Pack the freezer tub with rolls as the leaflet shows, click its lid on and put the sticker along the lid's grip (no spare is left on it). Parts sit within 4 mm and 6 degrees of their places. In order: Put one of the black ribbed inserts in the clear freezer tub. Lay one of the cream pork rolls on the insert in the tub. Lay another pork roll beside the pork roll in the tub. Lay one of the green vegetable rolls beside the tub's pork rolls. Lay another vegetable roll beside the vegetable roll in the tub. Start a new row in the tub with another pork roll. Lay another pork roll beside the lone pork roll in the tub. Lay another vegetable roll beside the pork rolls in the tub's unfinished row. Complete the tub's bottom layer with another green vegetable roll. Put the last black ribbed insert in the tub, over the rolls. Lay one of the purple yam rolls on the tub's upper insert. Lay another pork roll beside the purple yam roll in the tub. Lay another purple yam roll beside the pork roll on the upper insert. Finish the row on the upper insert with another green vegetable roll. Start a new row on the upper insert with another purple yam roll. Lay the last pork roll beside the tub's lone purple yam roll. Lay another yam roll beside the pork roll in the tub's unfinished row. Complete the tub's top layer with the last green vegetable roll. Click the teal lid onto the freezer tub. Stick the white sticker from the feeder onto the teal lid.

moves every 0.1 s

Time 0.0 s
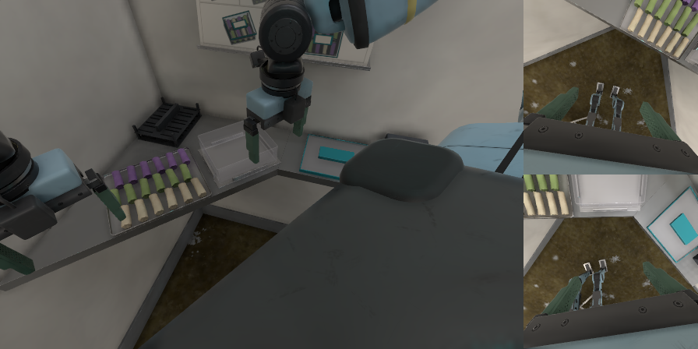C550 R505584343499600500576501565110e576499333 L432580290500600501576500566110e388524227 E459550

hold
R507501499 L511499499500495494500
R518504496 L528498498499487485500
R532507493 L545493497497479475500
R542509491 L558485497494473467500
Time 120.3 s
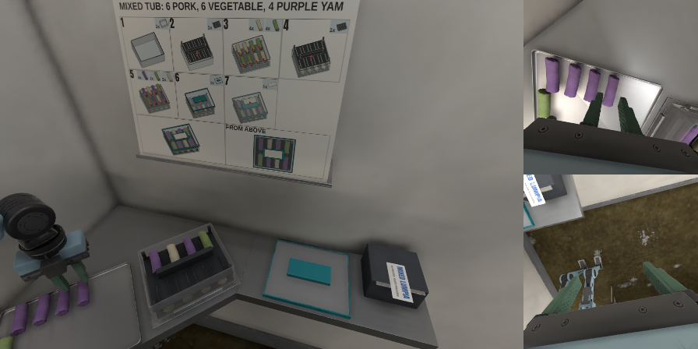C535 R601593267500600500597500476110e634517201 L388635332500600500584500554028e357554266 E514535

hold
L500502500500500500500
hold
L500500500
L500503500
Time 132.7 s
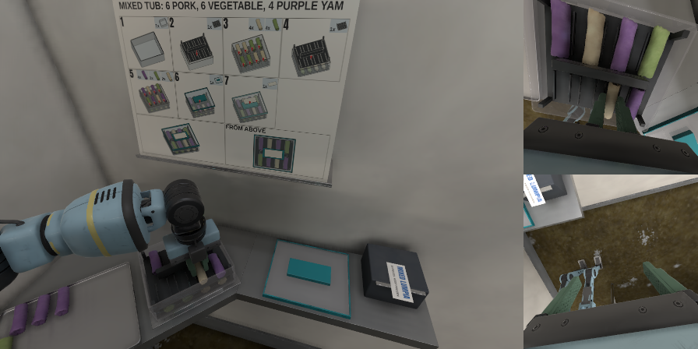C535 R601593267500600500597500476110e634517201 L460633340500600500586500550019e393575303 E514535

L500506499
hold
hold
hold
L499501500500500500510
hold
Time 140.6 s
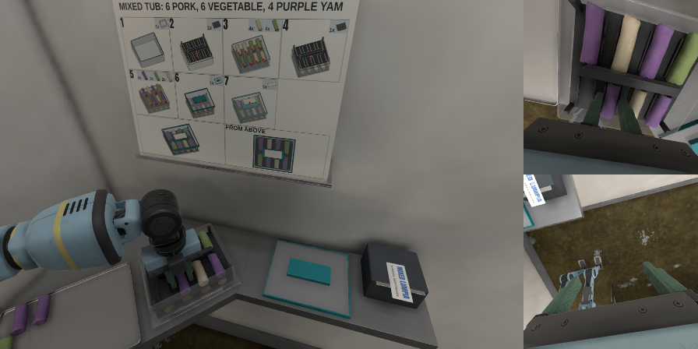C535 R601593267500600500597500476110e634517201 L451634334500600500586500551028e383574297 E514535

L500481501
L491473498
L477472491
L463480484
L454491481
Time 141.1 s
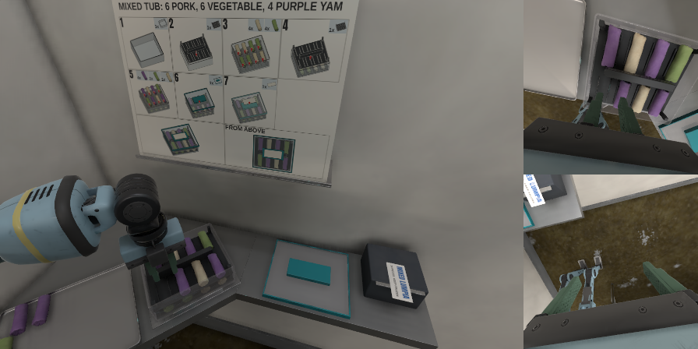C535 R601593267500600500597501476110e634517201 L442622331500600500586500551028e375568291 E514535

L450498479
L448500478
L449500479
L449500479
L448500479
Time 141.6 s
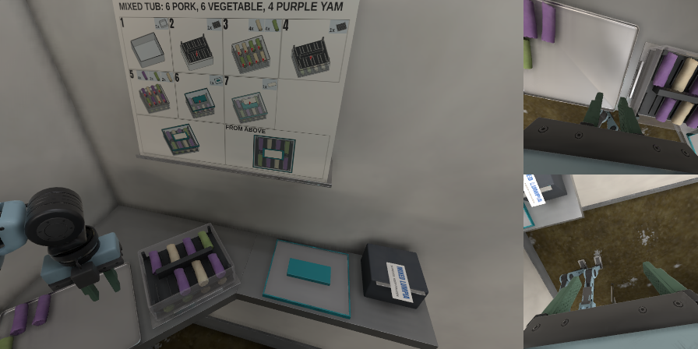C535 R601593267500600500597501476110e634517201 L414622319500600500586500550028e358554268 E514535

L449500478
L449500478e488470455
L449500479
L449503480
L449507479
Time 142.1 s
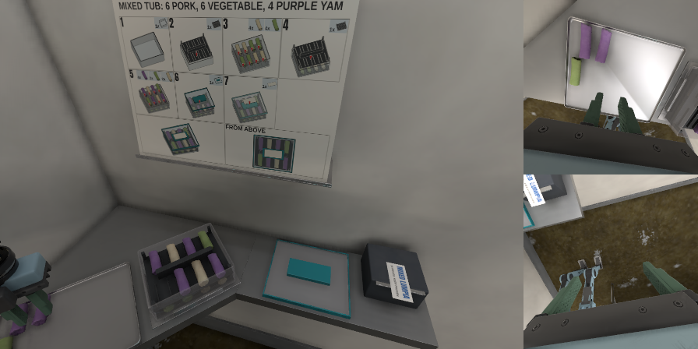C535 R601593267500600500597501476110e634517201 L386622308500600500586500550028e352538245 E514535

L453514480
L458524483
L471529488e499501495
L486527494
L497520499
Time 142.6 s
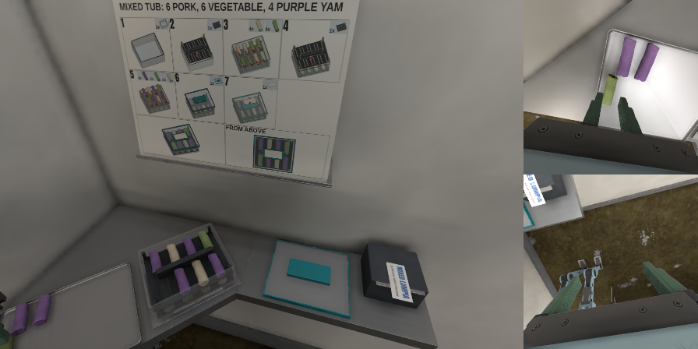C535 R601593268500600501597500476110e634517201 L368634300500600500586500550028e353535239 E514535

hold
hold
L500499500
hold
L500504500
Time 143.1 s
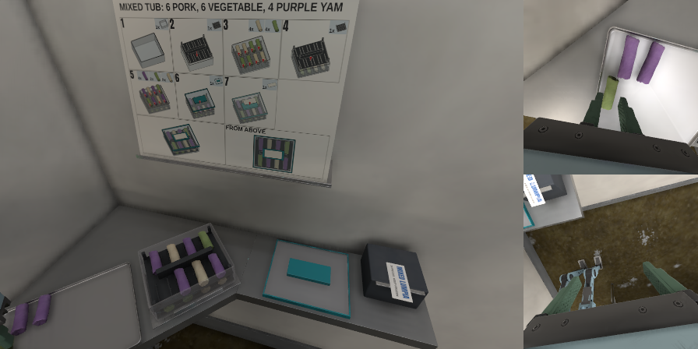C535 R601593268500600500597500476110e634517201 L368637300500600500586500550028e352536241 E514535

L500510501
L500513501
L500514500
L500510499
hold
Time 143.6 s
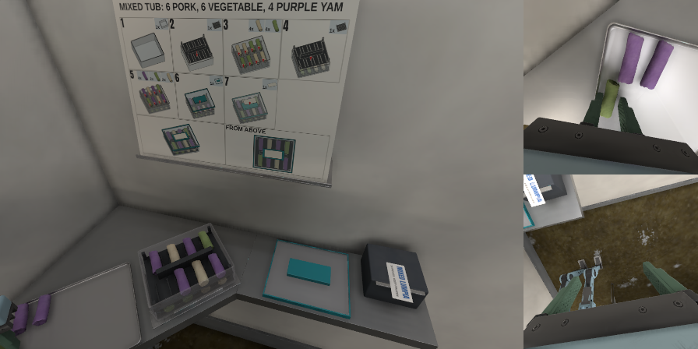C535 R601593267500600500597500476110e634517201 L368642300500600500586500550028e352538244 E514535

hold
hold
L500500500500500500497
L500500500500500500496
hold
L500500500500500500497
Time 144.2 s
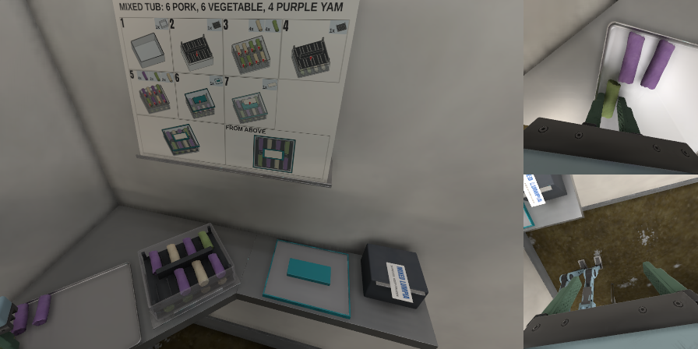C535 R601593268500600500597500476110e634517201 L368643300500600500586500550024e352538244 E514535

hold
L500500500500500500497
hold
hold
L500494500
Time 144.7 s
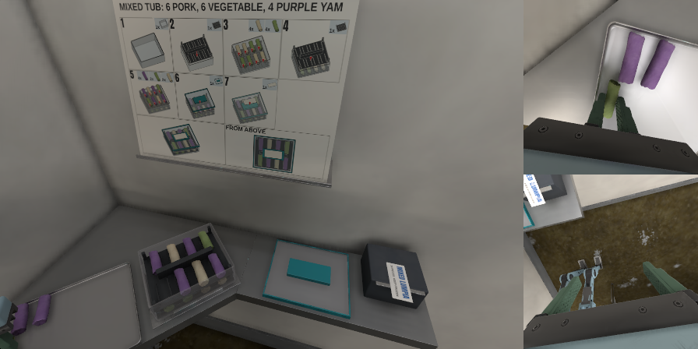C535 R601593268500600500597500476110e634517201 L368643300500600500586500550020e352538244 E514535

L500484501
L503471502
L508460503500500500497
L519461508500500500496
L533471513500500500509
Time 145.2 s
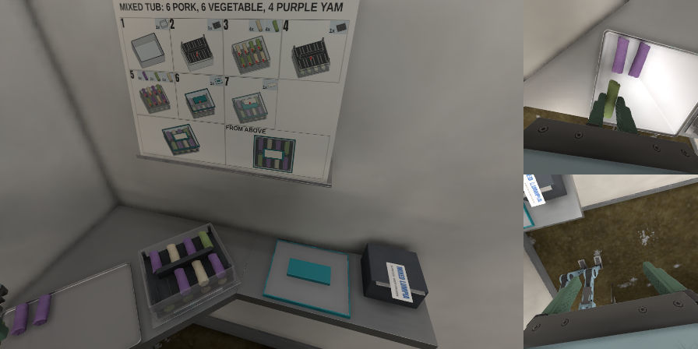C535 R601593268500600500597500476110e634517201 L372627302500600500586500550019e353534239 E514535

L543482517500500500497
L547490519500500500496
L547495519500500500509
L548498519500500500497
L548500519
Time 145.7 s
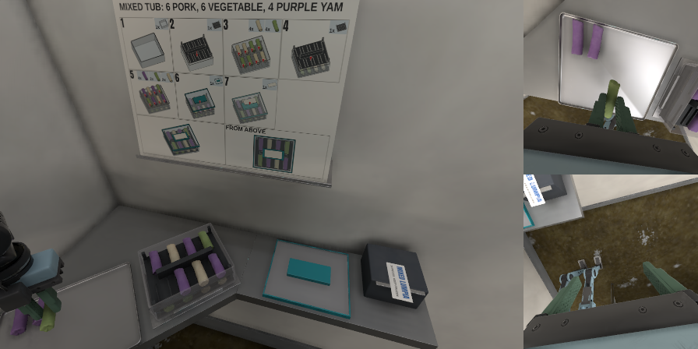C535 R601593268500600500597500476110e634517201 L397621312499600500586500551018e353543253 E514535

L549501519500500499496
L549501519500500499509
L548500519500500500509
L548500519e524526544
L549500519
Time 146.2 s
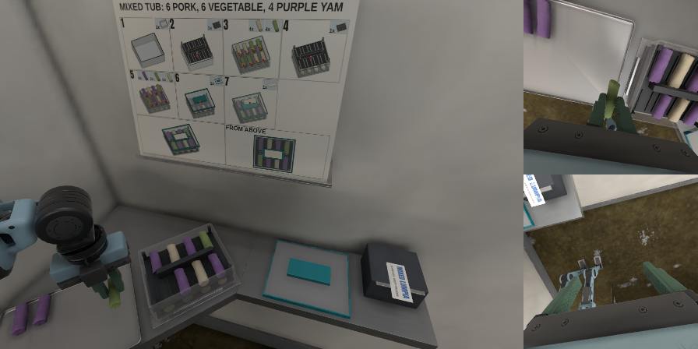C535 R601593268500600500597500476110e634517201 L423622322500600500586500551018e362559276 E514535

L546502518
L542507516
L529514512
L514523505
L503525501
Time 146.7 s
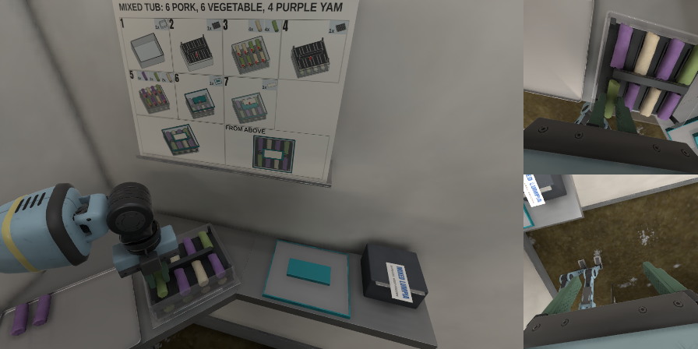C535 R601593268500600500597500476110e634517201 L441627329500600499586500551018e375569290 E514535

L500520499
L500513500
L500506500
hold
hold
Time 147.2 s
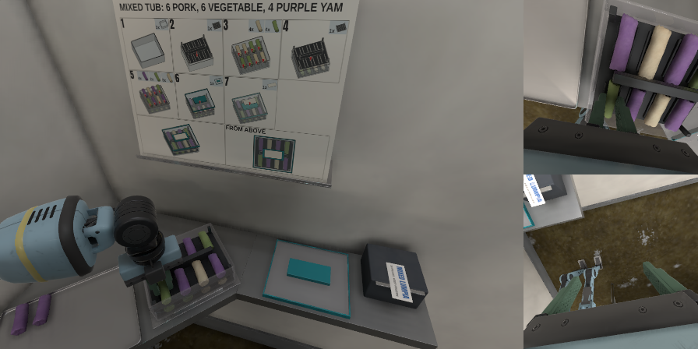C535 R601593268500600500597500476110e634517201 L441633329500600500586500551018e375572290 E514535

L500500500500500500510
hold
hold
hold
L500493500
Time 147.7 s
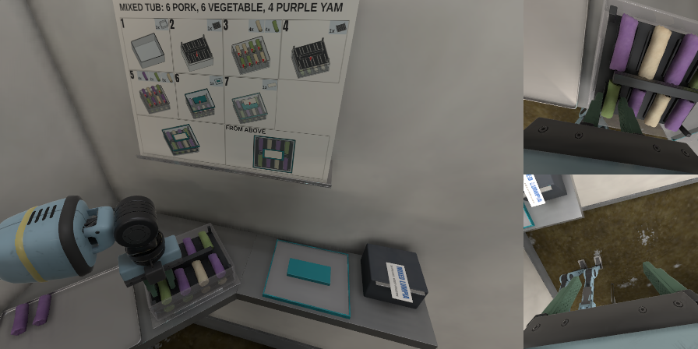C535 R601593268500600500597500476110e634517201 L441633329500600500586500551028e375572290 E514535

L500482500
L502473500501503500500
L508470500502508499500
L516475499502515498500e505492509
L525487499503521497500
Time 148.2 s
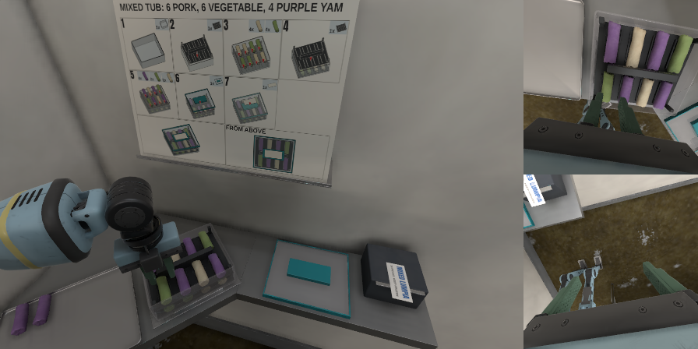C535 R601593268500600500597500476110e634517201 L445621329502600502592498540028e376568292 E514535

L531496498504524497500
L532499498504524497500
L531500498504524497500
L530500498504525496500
L530500498504525496500
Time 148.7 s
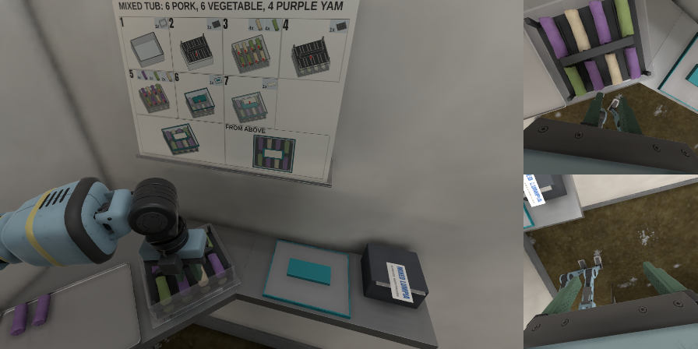C535 R601593267500600500597500476110e634517201 L461619328510599507599491495028e384570298 E514535

L530500498504525497500
L531500498504524497500
L531500498504524496500e516502510
L530500497504525496500e516501510
L530500497504525496500e517502510
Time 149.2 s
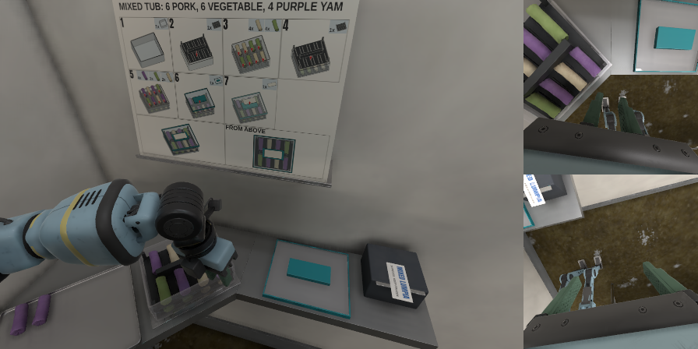C535 R601593267500600500597500476110e634517201 L478620326519598508586487450028e393573304 E514535

L530501497504524496500
L531499497504525496500
L530500497504525497500
L530500497504524497500
L530500497504524496500
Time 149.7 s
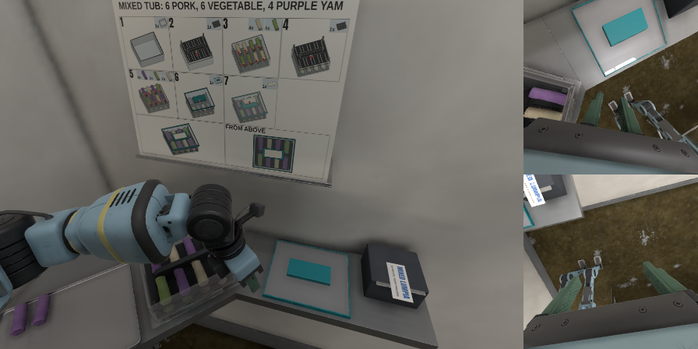C535 R601593267500600500597500476110e634517201 L494619325528596504554488416028e403574309 E514535

L530500496504524496500
L529500496504524497500
L530500497505525497500
L530500497505525496500
L531501497504525496500e525498506
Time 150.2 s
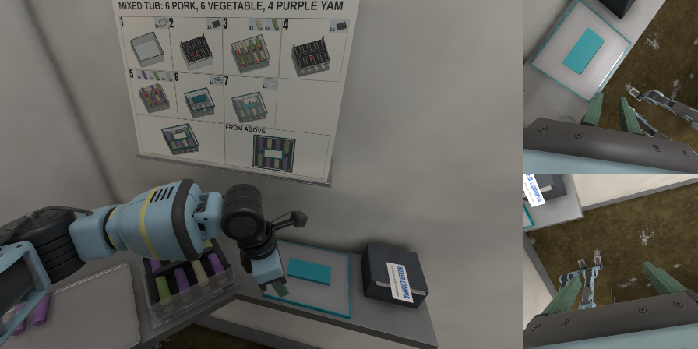C535 R601593267500600500597500476110e634517201 L510619323534594498510494401028e416576312 E514535

L530503498504524496500
L526505501504524497500
L522515508503519498500
L520527519502509498500
L515533521
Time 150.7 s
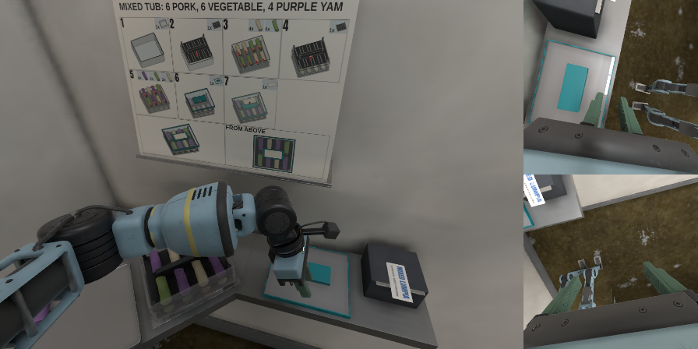C535 R601593267500600500597500476110e634517201 L524626327536593490474500403028e429578314 E514535

L507529513
L502519505
L500509501
L500502501500500500500
hold
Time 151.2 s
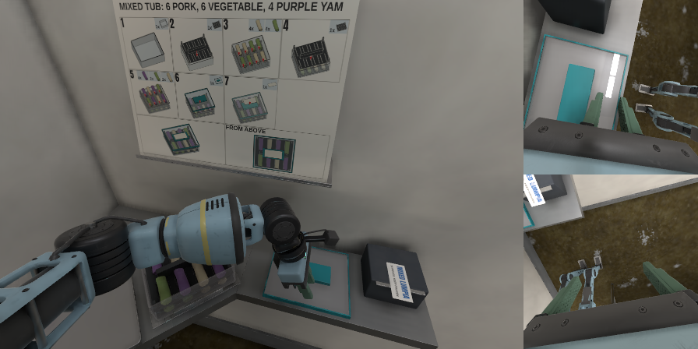C535 R601593267500600500597500476110e634517201 L526635330537593490474500403028e433582312 E514535

hold
L501501506500500500540
L503502513500500500540
L504502516500500500540
L505503517500500500536
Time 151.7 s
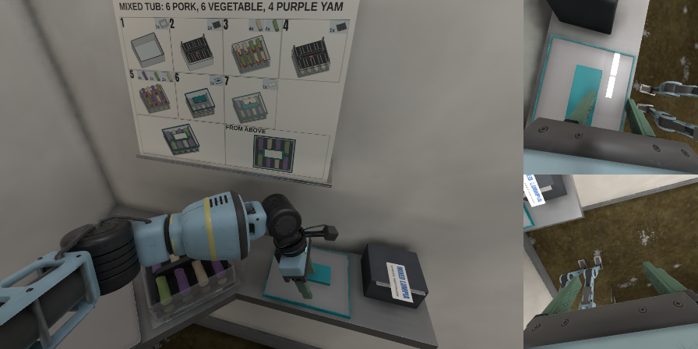C535 R601593267500600500597500476110e634517201 L527636335536593490474500403062e435582313 E514535

L505503518
L504503518
L504505516
L504507515
L503509512
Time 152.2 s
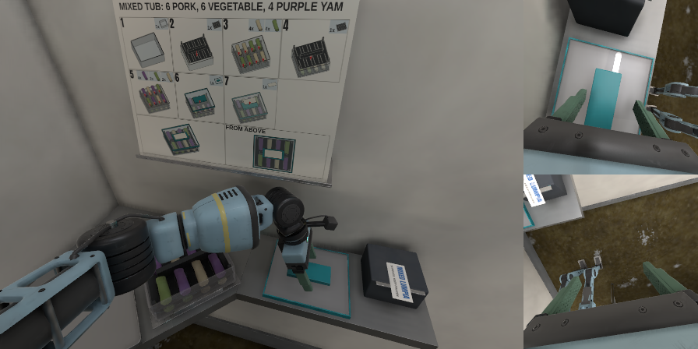C535 R601593267500600500597500476110e634517201 L529638344536593490474500403084e442581312 E514535

L502509509
L501506504
hold
L500500500
hold
L500500500500500500460
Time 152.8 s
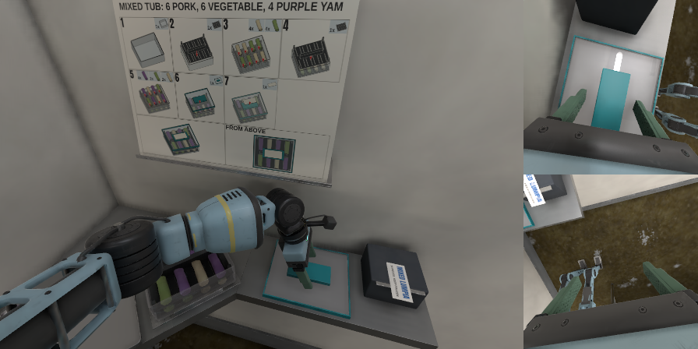C535 R601593267500600500597500476110e634517201 L530641346536593490474500403084e444582312 E514535

L500500500500500500460
L500500500500500500460
L500500500500500500460
L500500500500500500460
L500500500500500500490
L500499498500500500490
